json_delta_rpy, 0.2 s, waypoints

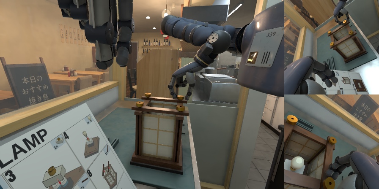R 357 -43 239, 0 0 -100, 89 -46 0, 30, tips 15 24 125, 24 69 125, 7 69 126, -10 41 65, -22 40 58. L 521 370 384, 0 0 -100, 0 100 0, 20, tips 15 -29 124, 24 -65 125, 6 -64 125, -10 -40 66, -21 -39 60. Base. Camera 482 520 380, 4 -97 -24, -100 -5 2

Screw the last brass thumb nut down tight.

{"right": {"position": {"x": 0.2, "y": -0.6, "z": 0.3}, "rotation": {"roll": 0.0, "pitch": 0.0, "yaw": 20.0}, "thumb": {"thumb_x": 0.1, "thumb_y": -0.4, "thumb_z": 0.0}, "index": {"index_x": 0.0, "index_y": 0.1, "index_z": 0.0}, "middle": {"middle_x": 0.1, "middle_y": -0.2, "middle_z": 0.0}, "ring": {"ring_x": 0.0, "ring_y": 0.0, "ring_z": 1.1}, "little": {"little_x": 0.2, "little_y": 0.0, "little_z": 0.2}}, "left": {"position": {"x": -0.2, "y": -0.7, "z": 0.3}, "thumb": {"thumb_x": 0.0, "thumb_y": 0.1, "thumb_z": 0.5}, "index": {"index_x": -0.3, "index_y": 0.1, "index_z": 0.5}, "middle": {"middle_x": 0.0, "middle_y": 0.1, "middle_z": 0.0}, "ring": {"ring_x": 0.0, "ring_y": 0.1, "ring_z": -0.7}, "little": {"little_x": 0.5, "little_y": -0.2, "little_z": -0.5}}, "base": {"forward": 0.0, "left": 0.1, "turn_left": 0.0}}
